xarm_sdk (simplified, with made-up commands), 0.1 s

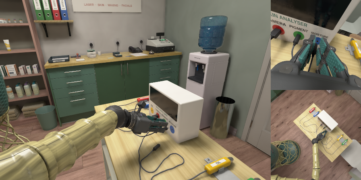R 869 -10 85, 84 32 -43, 36 -93 0, 14. Camera 749 -568 483, 2 93 -37, 100 -3 -3
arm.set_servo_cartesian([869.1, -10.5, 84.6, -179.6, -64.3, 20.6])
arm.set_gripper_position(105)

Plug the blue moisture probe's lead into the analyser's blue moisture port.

arm.set_servo_cartesian([876.6, -14.3, 74.4, -179.6, -64.1, 20.9])
arm.set_gripper_position(2)
